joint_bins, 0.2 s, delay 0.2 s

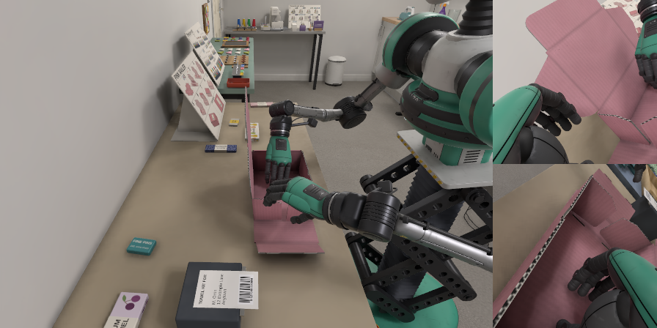R joints 28 22 -30 102 59 -82 -56, 442 -41 18, 10 2 -99, -2 100 2, 37, tips 15 22 124, 21 73 125, 4 75 125, -13 75 122, -27 77 109. L joints -10 47 10 124 86 -43 -39, 452 213 127, 37 -37 -86, -61 59 -52, 45, tips 15 -17 124, 21 -77 125, 4 -77 125, -13 -77 122, -28 -79 109. Torso joints 242. Base. Camera 529 701 560, 2 -84 -55, -100 -2 0

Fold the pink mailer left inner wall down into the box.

128 128 128 128 128 128 128 59 128 127 129 129 128 128 128 128 128 128 128 128 128 128 128 143 126 128 99 157 94 92 119 128 128 128 128 128 128 128 128 128 128 128 128 128 128 128 128 128 128 128
